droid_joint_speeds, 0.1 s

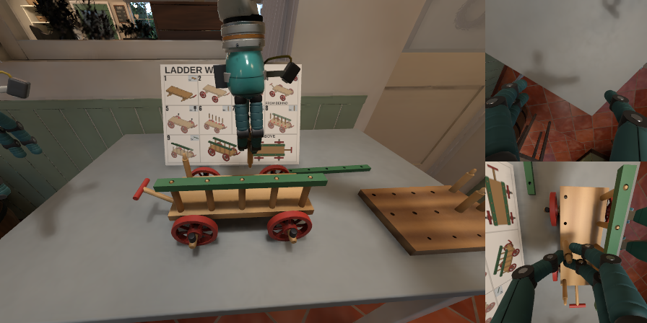R joints 103 33 -96 84 -77 73 65, 469 -27 897, -5 -4 -100, -100 -7 5, 0, tips 0 -9 145, 12 12 147, -12 2 144. L joints 73 83 -76 102 -88 72 -112, 439 379 881, 1 0 -100, -85 -53 0, 118, tips 0 69 145, 12 -67 147, -12 -67 147. Torso joints 479. Base. Head -3 36. Camera 196 -4 1049, 81 -4 -58, -5 -100 0

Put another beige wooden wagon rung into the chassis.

[0.00, -0.69, 0.10, -0.77, 0.10, 0.19, -0.46, 1.00, 0.000, 0.000, 0.000, 0.000, 0.000, 0.000, 0.000, 0.000, 0.000, 0.00, 0.00, 0.00, -0.01, 0.00, 0.00, -0.01, 0.06, 0.000, 0.000, 0.000, 0.000, 0.000, 0.000, 0.000, 0.000, 0.000, 0.000, 0.000, 0.000, 0.00, 0.00, 0.00]
